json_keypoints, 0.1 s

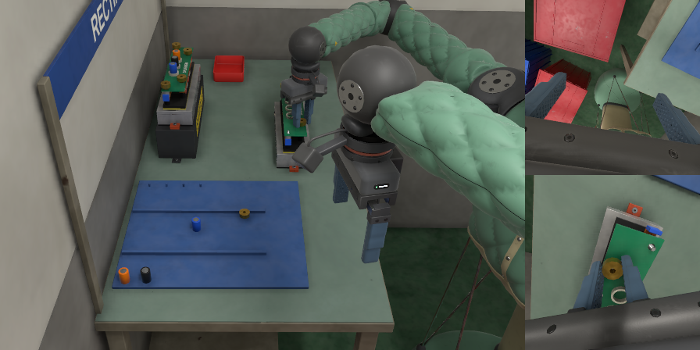R 488 -448 115, 0 0 -100, 94 34 0, 24. L 606 208 368, 0 0 -100, 0 -100 0, 110. Base. Camera 853 728 876, -17 -77 -61, -98 21 2
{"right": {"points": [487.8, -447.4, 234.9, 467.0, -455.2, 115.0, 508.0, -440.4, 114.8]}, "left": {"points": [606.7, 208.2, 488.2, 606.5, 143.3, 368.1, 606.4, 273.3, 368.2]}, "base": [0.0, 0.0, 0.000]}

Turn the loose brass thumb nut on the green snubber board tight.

{"right": {"points": [488.6, -447.4, 235.2, 478.6, -450.3, 115.2, 497.9, -445.0, 115.1]}, "left": {"points": [606.7, 208.0, 488.1, 606.5, 143.0, 368.1, 606.4, 273.0, 368.2]}}
